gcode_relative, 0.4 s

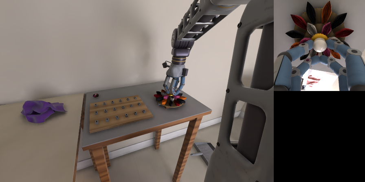R 746 -184 70, 1 0 -100, 26 -96 1, 21, tips 18 -17 147, 18 20 147, -18 6 143, -18 -6 142. Base. Head -19 28. Camera 328 160 344, 83 -29 -47, -33 -94 0

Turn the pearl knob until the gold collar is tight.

G91 G1 X4.4 Y13.2 Z-0.2 A0.5 B-0.2 C-47.7 S5.8
M100 (index) 0.0 1.6 0.2
M100 (middle) 0.0 1.1 0.2
M100 (ring) 0.0 -1.2 0.2
